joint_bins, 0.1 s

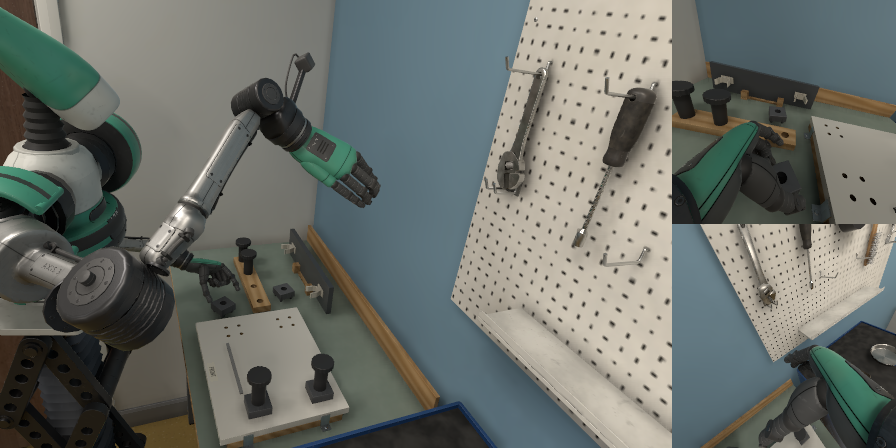R joints 94 46 -57 104 -114 85 -73, 535 -109 576, 34 66 -67, 82 -56 -13, 96, tips 15 -12 123, 21 106 124, 4 106 125, -13 107 122, -28 104 102. L joints -44 0 24 117 70 -31 -4, 289 296 33, 46 -59 -66, -80 -60 -2, 55, tips 15 1 124, 15 -94 126, 7 -43 74, -10 -41 66, -21 -39 59. Torso joints 449. Base. Camera 384 -870 852, 17 88 -44, 98 -13 11

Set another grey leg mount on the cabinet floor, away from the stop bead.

128 128 128 128 128 128 128 255 128 128 128 128 128 128 128 128 128 128 128 128 128 128 128 125 126 131 129 128 130 129 145 128 128 128 128 128 128 128 128 128 128 128 128 128 128 128 128 128 128 128
